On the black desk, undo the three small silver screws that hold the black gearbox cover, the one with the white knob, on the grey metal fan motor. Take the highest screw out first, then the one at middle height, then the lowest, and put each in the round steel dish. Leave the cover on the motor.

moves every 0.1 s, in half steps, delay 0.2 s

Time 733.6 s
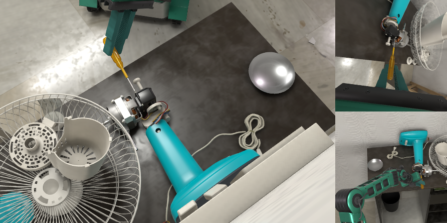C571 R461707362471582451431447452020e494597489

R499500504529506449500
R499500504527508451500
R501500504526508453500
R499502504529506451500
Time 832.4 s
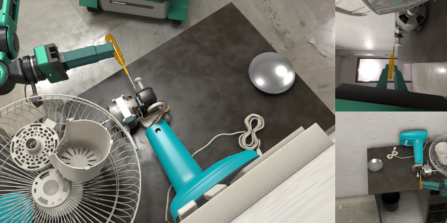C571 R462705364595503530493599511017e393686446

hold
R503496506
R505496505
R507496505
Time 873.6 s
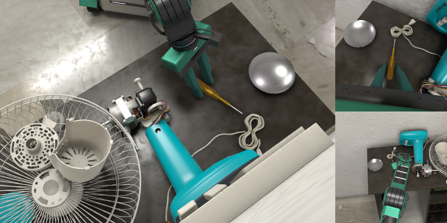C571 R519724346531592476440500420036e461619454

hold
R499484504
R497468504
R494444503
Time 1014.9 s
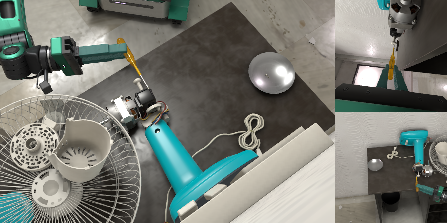C571 R469713367599498512502600504017e381695454

R506496499472500547500e538380475
R506498499469500548500e549364478
R506496497471500551500e562352488
R504496497471500551500
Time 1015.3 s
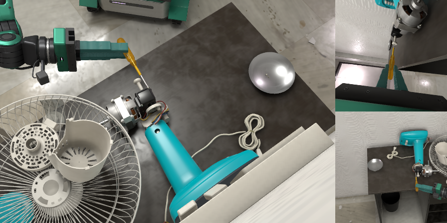C571 R470713367596527510474596488017e383662451

R504498497469498550500
R504498497469498552500
R504498497469498552500
R505498495466498558500
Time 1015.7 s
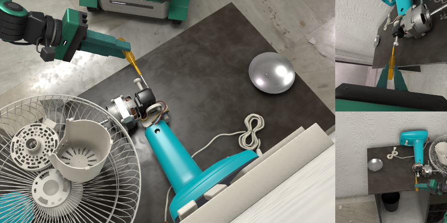C571 R469713367582557503446579472017e395634454

R503498494462498562500
R503496494464498562500
R501496494464496560500
R501496494464496560500e625460543
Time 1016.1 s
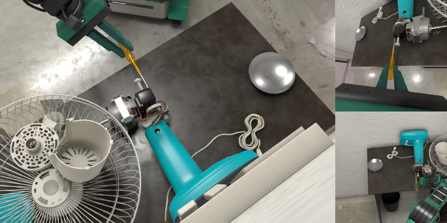C571 R469714367549586484419538455017e433597468

R501496494462496560500e620476538
R501496494462496562500e621494530
R501494494463496564500
R501494494463496566500
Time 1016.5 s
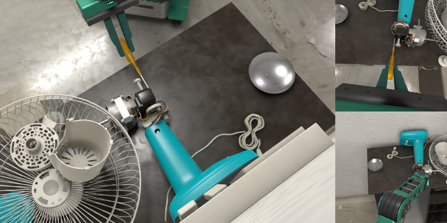C571 R469714367515592465413495451017e452588479

R501494494461496563500
R503494496461496563500
R503492496463498564500
R503494496463498564500
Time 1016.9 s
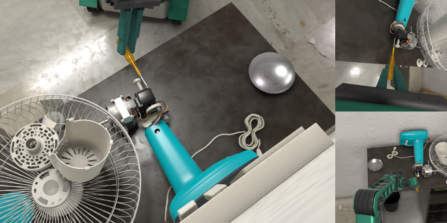C571 R468714366476578442428446458017e477590487

R503494496463496564500
R503494496463496564500
R503494496464496562500
R504494497471496551500
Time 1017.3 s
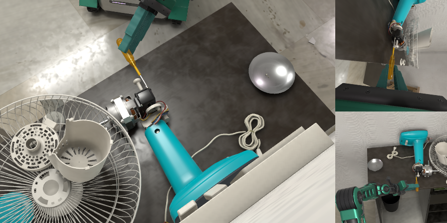C571 R468713366449543426461411476017e505608487

R504494497481496534500
R504494497490496517500
hold
hold
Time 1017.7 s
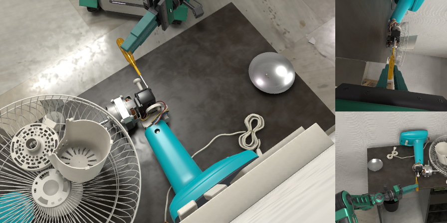C571 R468713366440507420495400495017e524636486

R500496502
R497496506501498496500
R495496507508500483500
R495498507519500466500e448416493
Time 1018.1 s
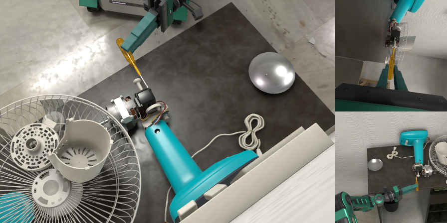C571 R468713366441505420497400496017e525638486

R497500508529502451500e422378498
R499500506534502442500e390364496
R499500504539502433500e358362489
R501502504544502423500
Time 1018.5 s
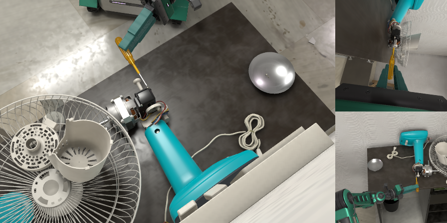C571 R467713367445532423471406482017e510612488

R506498503547500419500
R506496503545500421500
R505496505542498427500
R501496504539500431500
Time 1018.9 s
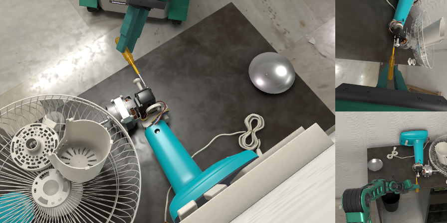C571 R467714367473576440429443459017e476589488

R501496504537500434500
R502498502534500438500
R500500502535500436500
R499500504537500436500
